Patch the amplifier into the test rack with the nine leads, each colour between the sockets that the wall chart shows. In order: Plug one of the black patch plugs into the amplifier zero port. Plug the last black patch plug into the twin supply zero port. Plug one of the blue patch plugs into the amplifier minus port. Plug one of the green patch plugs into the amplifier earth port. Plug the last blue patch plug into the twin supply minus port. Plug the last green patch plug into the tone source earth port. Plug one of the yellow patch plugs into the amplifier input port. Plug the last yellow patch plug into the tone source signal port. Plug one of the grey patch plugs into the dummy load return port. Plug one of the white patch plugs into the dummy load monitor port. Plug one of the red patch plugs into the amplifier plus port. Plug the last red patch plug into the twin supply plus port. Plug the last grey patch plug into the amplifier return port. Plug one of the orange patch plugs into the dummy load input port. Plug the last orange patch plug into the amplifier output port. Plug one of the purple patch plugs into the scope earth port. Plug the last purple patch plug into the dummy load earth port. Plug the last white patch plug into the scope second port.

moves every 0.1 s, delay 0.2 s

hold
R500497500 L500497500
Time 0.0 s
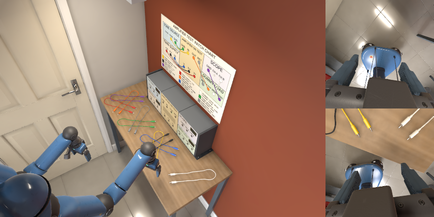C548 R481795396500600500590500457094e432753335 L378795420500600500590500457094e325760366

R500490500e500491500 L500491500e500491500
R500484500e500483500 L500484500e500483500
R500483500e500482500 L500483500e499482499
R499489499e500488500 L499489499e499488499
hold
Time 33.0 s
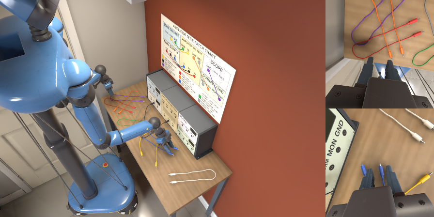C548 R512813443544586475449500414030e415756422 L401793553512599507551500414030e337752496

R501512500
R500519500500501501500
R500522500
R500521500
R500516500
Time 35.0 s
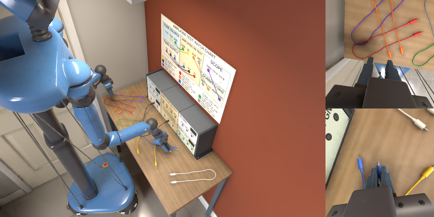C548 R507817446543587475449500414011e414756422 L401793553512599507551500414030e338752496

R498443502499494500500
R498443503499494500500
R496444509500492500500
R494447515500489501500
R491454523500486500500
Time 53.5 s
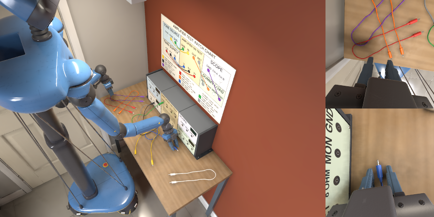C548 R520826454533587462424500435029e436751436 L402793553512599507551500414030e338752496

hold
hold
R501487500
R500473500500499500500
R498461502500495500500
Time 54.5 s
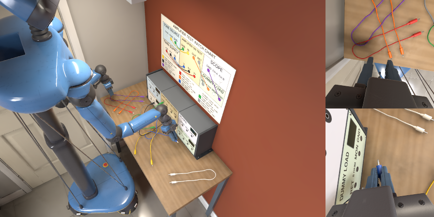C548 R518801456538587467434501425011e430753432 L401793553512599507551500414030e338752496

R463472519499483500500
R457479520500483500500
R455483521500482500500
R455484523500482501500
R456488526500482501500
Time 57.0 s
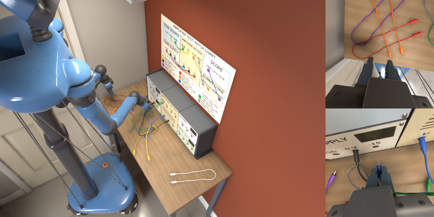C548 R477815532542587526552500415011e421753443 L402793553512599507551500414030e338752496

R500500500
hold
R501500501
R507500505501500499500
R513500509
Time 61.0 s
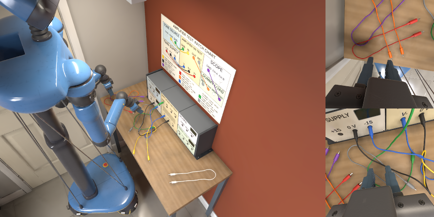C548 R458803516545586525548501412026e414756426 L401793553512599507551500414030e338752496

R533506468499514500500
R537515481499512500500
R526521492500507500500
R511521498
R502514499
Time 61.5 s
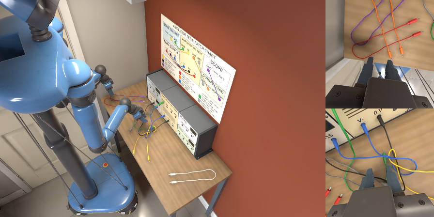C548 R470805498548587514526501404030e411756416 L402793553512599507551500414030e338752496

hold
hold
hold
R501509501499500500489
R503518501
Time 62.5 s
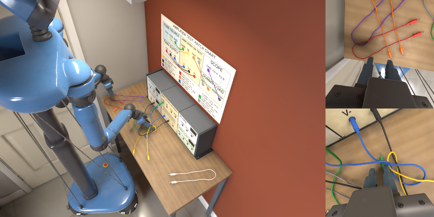C548 R474818498549586513526500403019e411756419 L402793553512599507551500414030e338752496

R511507499
R506504499
hold
R500500500
hold
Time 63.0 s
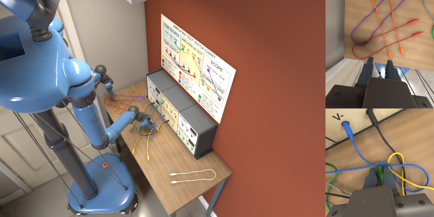C548 R480822497549586513526500403019e413756421 L402793553512599507551500414030e338752496

hold
hold
R502503500
R503505501500499501500
R502507501
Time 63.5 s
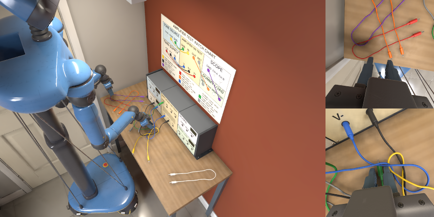C548 R480822497549586513526500403019e413756421 L401793553512599507551500414030e338752496

R501508500
hold
hold
hold
R500500499500500500481
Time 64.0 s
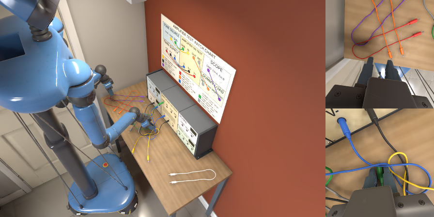C548 R481826498548587513527500404019e413756423 L402793553512599507551500414030e338752496

hold
R500500500
hold
hold
hold
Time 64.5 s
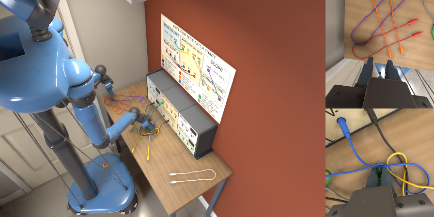C548 R481826497548587513527500404011e413756423 L402793553512599507551500414030e338752496

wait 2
R490499497
R479497494
R474491492
R477482493
R490466497500499500500
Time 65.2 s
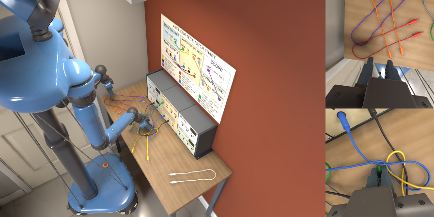C548 R476825496548587513527500404011e412756420 L402793553512599507551500414030e338752496

R503453502500498500500
R507448509499496500500
R504448515499495500500
R492452522500493500500
R482458529500491500500
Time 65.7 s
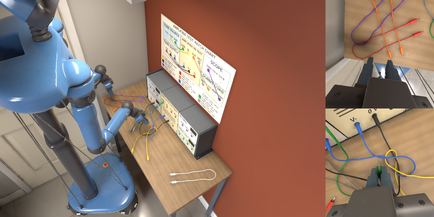C548 R472805496547587515530500405011e410756415 L401793553512599507551500414030e338752496

R485462536500491500500
R493465541500491501500
R503468545500492501500
R511475546500493500500
R516497537500495500500
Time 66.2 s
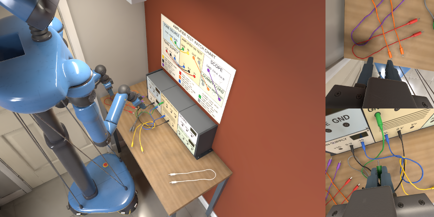C548 R467784511545587521543500410011e415755429 L401793553512599507551500414030e338752496

R518518524500497500500
R518521515
R515515509
R509507504
hold
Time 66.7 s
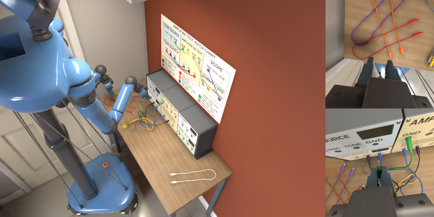C548 R475782531542587525552499414011e422752444 L402793553512599507551500414030e338752496

hold
hold
R500500500
R504500502
R510500507501500500500
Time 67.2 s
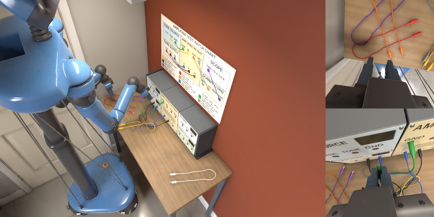C548 R477784532542587525552500414011e423752445 L402793553512599507551500414030e338752496

R513500509
R511500508
R509500506
R507500505
R505500503
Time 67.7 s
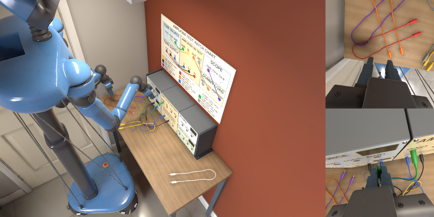C548 R482784535542587526552500414011e425751449 L402793553512599507551500414030e338752496

hold
hold
hold
R507500504
R513500508
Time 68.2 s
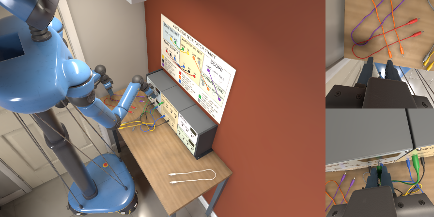C548 R484784536542587526552500415011e426750450 L401792553512599507551500414030e338752496

R515500509
R516500510501500499500
R516500510
R514500508
R507500504
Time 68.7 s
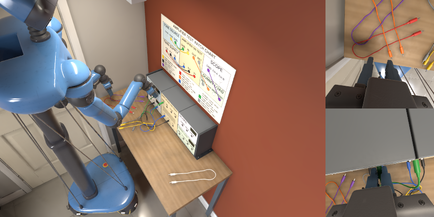C548 R486784537540588525552500415011e429748454 L401792552512599507551500414030e338752496

R500500500
R499500499
R499500499
hold
hold
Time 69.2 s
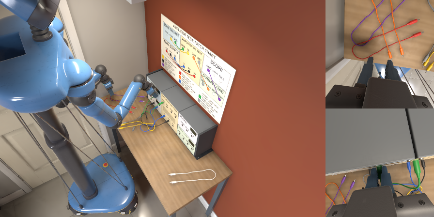C548 R486784538542587526552500415011e427749452 L402793553512599507551500414030e338752496

R500499500500500499512
hold
R499499500500500500500
hold
hold
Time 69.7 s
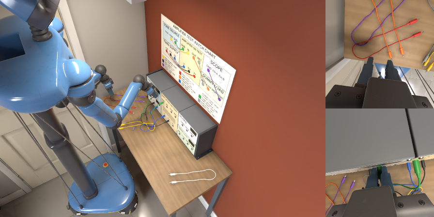C548 R486784538543587526552500415011e427749452 L402793553512599507551500414030e338752496

R500500499
R500500499500500500503
R500500500
R500498500
R496489498
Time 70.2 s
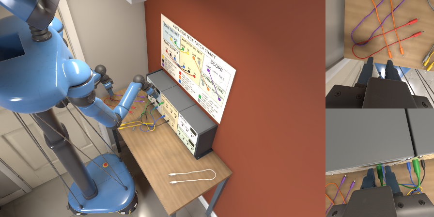C548 R486784537543587526552500415026e427749451 L401793553512599507551500414030e338752496

R491479495500499500500
R485472491500494500500
R479470488500488501504
R477484487499480501500
R477502488499473501500
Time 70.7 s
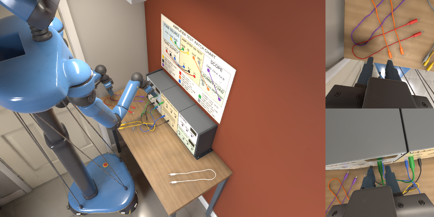C548 R482776535542586528555500417026e426750450 L402793553512599507551500414030e338752496

R478512488499470501500
R478513488498469501500
R478513488498469500500
R477513488499469500500
R477513487499469501500
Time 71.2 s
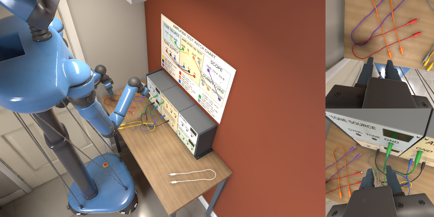C548 R470776529522588542588500453030e422754438 L402793553512599507551500414030e338752496

R478513486499469501500
R478513486499469500500
R477513486498469500500
R477513486498469500500
R478512485499469499500
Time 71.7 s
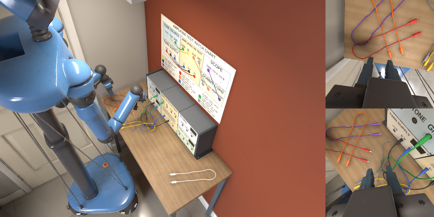C548 R457783522495589546600500510030e419755431 L401793553512599507551500414030e338752496

R479512485499469499500
R479513484498469499500
R479513484499469499500
R478512484499469499500
R479512483499469499500
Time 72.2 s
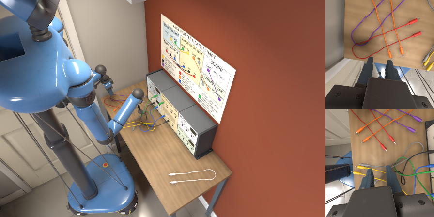C548 R445790514472590533577500564030e418755429 L401793553512599507551500414030e338752496

R480512483499470499500
R480513483499470499500
R481513483499469499500
R481513484501469498500
R482513485502471498500
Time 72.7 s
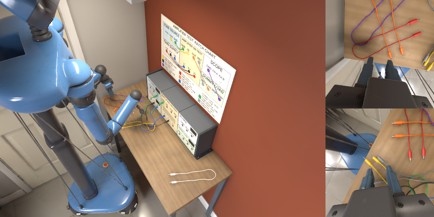C548 R433797505461591512529500596030e417755429 L402793553512599507551500414030e338752496

R484520486500474499500
R488527488498479500500
R494527493499488500500
R498522498500495500500
R500512500
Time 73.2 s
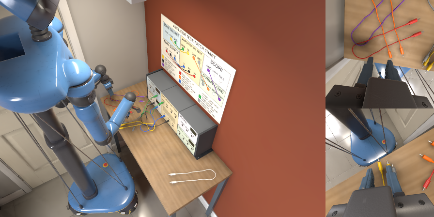C548 R424808497462592491478500597030e416755428 L401793553512599507551500414030e338752496

hold
R500500500
hold
R500501500500500500490
R499508500
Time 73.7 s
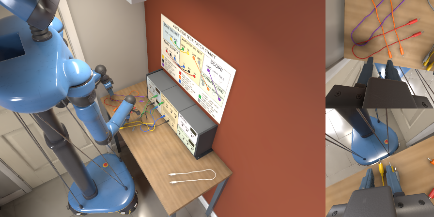C548 R424814496462592489473500596030e416755429 L402793553512599507551500414030e338752496

R499516501500500499500
R499519501
R500517500501500500500
R500510500
hold
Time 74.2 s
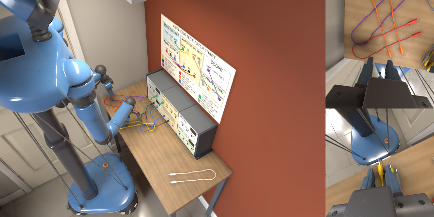C548 R423820496463592489473501596020e416755429 L402793553512599507551500414030e338752496

hold
hold
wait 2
R500504500
R500507499500501500500
R500508500
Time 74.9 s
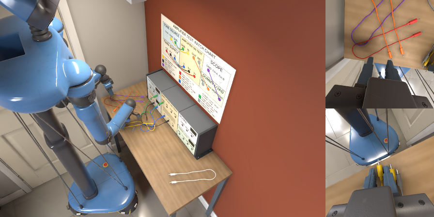C548 R423822496463592490473500596020e416755429 L402793553512599507551500414030e338752496

R499508500
R500505500
hold
hold
R500500500500500500480
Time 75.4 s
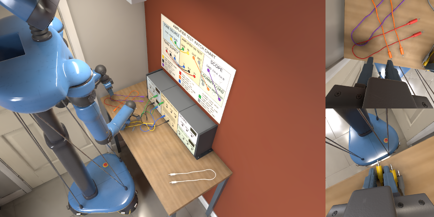C548 R423826496462592490474500597020e416755430 L402793553512599507551500414030e338752496

hold
hold
hold
hold
hold
R510496503
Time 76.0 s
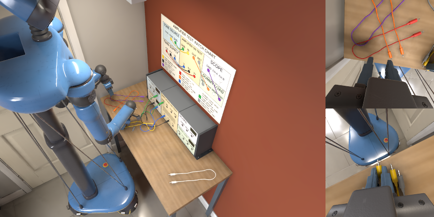C548 R423826496462592490474500597011e416755430 L402793553512599507551500414030e338752496

R519489505500501500500
R516473505500504500500
R508458503500507500500
R503452502499513500500
R501451502500519500500
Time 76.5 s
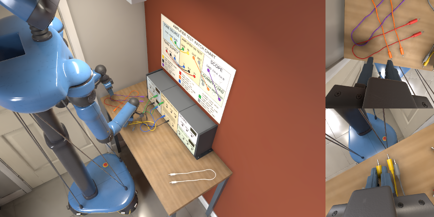C548 R429818498462592492478499598011e417755431 L402793553512599507551500414030e338752496

R502454502503523499500
R505458503504525499500
R510463504503528500500
R514470503502529501500
R519478503499529502500
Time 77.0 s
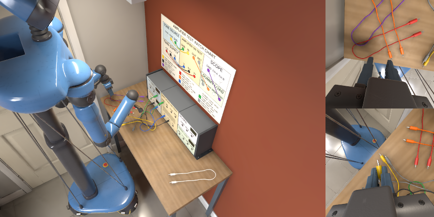C548 R432793499464593511518495598011e415756426 L401793553512599507551500414030e338752496

R523484502497530502500
R524487502497530502500
R525489502498530502500
R526489502499530501500
R526490502499531500500
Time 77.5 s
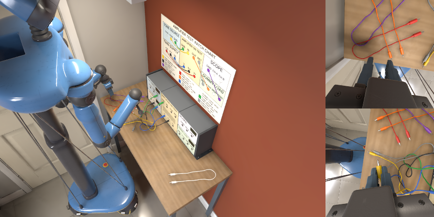C548 R443782501472592527568499573011e415756424 L402793553512599507551500414030e338752496

R526491502500532500500
R527492501500532500500
R527492501500531499500
R527493501500531499500
R527495500500532500500
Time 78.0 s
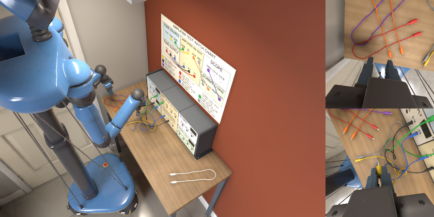C548 R457778501489592537596501527011e415756424 L402793553512599507551500414030e338752496

R527495500500532500500
R527496500500532500500
R527497499500532500500
R527497499500532500500
R527497499500531500500
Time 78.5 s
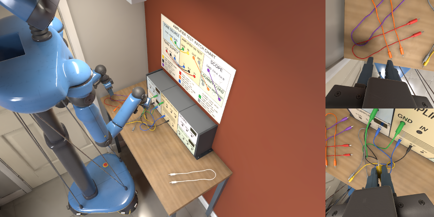C548 R473775501514592536592501462011e417756426 L402793553512599507551500414030e338752496

R527499498499531500500
R526503499499530500500
R523515503500521499500
R521526507500510499500
R519524509500504500500
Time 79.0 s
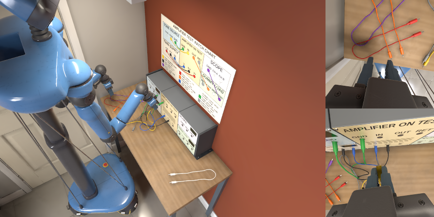C548 R488775501531592522557500418011e422755432 L402793553512599507551500414030e338752496

R516516509
R509508506
hold
hold
hold
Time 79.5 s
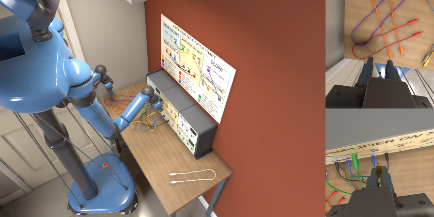C548 R496785505533592520552500415011e426754436 L402793553512599507551500414030e338752496

hold
R504499502501500499500
R508499505501500498500
R509500506
R509500506
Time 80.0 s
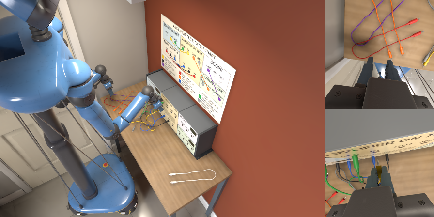C548 R497785505534592521552500415011e426754436 L401793553512599507551500414030e338752496

R509499506
R509499506
R511499506
R513499508
R516499509
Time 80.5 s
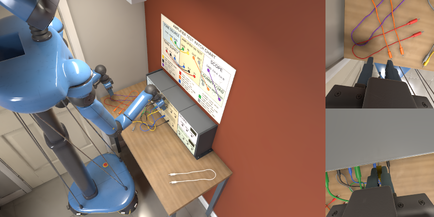C548 R501785508534592520552500415011e429752439 L401793553512599507551500414030e338752496

R519499511
R518499510
R515499508
R508499504503500496500
R501499500
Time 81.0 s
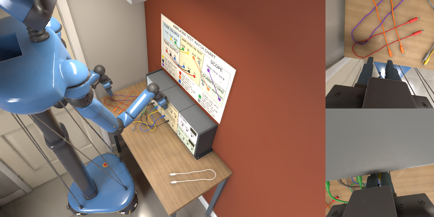C548 R503785509531593519552500415011e433751443 L400792552512599507551500414030e337752496

R500499499
hold
hold
hold
R501499500501500499512
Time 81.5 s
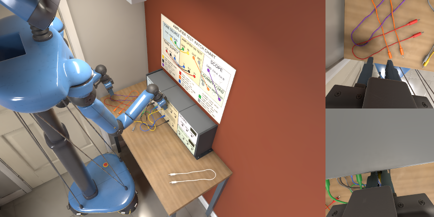C548 R503785509533592521552500415011e431752441 L402793553512599507551500414030e338752496

hold
hold
hold
hold
hold
